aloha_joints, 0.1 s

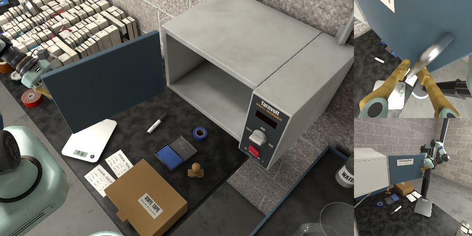R joints -66 62 64 -35 94 -37, 285 194 1144, 31 -72 -62, -92 -39 1, 16. Torso joints 940. Camera 143 -479 1795, 39 46 -80, 73 -69 -3
[-1.155, 1.075, 1.121, -0.608, 1.641, -0.642, 0.16, 0.940]

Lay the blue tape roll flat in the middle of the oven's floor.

[-1.164, 1.177, 0.886, -0.621, 1.721, -0.734, 0.28, 0.940]
